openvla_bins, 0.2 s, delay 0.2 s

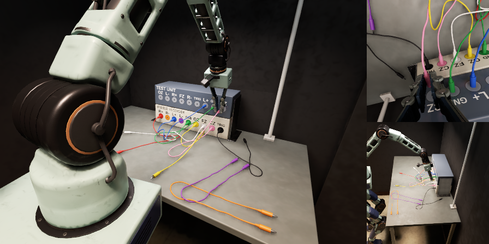R 159 -61 838, 14 76 63, -87 -21 44, 11. Base. Camera 444, 3 -92 -39

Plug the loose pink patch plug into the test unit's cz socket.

128 128 128 128 128 128 0 128 128 128
